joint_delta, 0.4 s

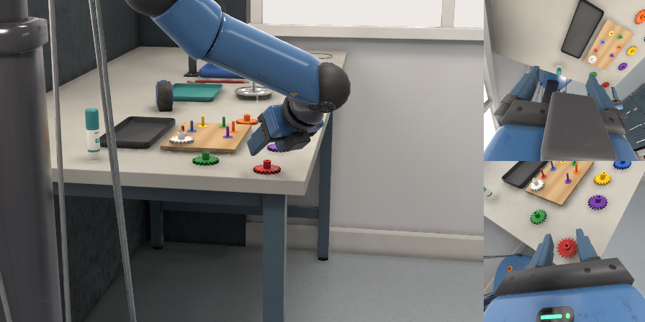R joints 69 -8 72 53 -80 65, 327 -372 51, 71 38 -60, 47 -88 0, 45. L joints -31 32 84 0 -115 31, 530 -54 309, 0 0 -100, 0 -100 0, 94. Torso joints 816. Camera -1065 -302 434, 96 -2 -28, -2 -100 0

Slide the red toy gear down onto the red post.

R499518444506523470482 L500500501500500500500
